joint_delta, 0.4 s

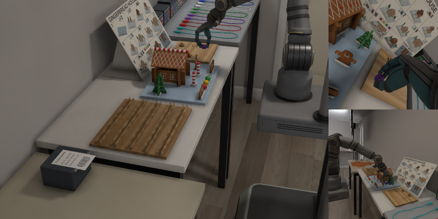R joints -95 -23 -120 107 -20 33 -5, 457 -218 927, -12 2 -99, 97 -23 -12, 17, tips 13 24 105, 18 54 105, 4 54 105. Torso joints 487. Base. Camera 104 1679 1734, 24 -83 -51, -96 -26 -2

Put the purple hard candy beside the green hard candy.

R568805594679818456492485t501504499i500497499m500498499
